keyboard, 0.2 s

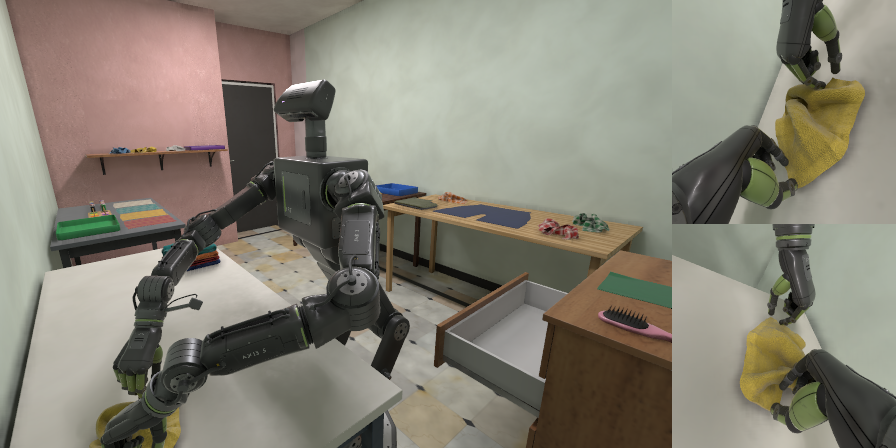R -427 549 604, -1 100 0, -2 0 -100, 10, tips 15 29 124, 15 64 126, 6 44 74, -10 41 66, -21 39 60. L -353 549 443, -3 99 -14, 99 1 -13, 10, tips 15 -29 124, 15 -64 125, 7 -44 74, -10 -40 66, -22 -39 59. Base. Camera 1370, -1 27 96, 100 2 0

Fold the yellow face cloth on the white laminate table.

R> f1 s1 L> a1 f1
